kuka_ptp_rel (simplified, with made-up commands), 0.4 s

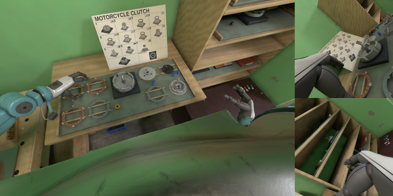R joints -55 17 27 109 29 26 110, 239 -479 134, 95 30 9, 32 -92 -23, 96, tips 15 -12 123, 21 106 124, 4 106 125. L joints 32 61 -52 109 66 -22 -13, 478 208 123, 33 -23 -92, -61 69 -39, 96, tips 15 12 123, 21 -106 124, 4 -106 125. Torso joints 413. Base. Camera 98 -19 590, 44 -14 -89, -29 -96 0

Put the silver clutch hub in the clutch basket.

R: PTP_REL {A1 0.09, A2 0.02, A3 -0.07, A4 -0.14, A5 -0.03, A6 0.04, A7 -0.02}
L: PTP_REL {A1 2.47, A2 4.58, A3 1.10, A4 4.27, A5 13.23, A6 -15.47, A7 -26.57}
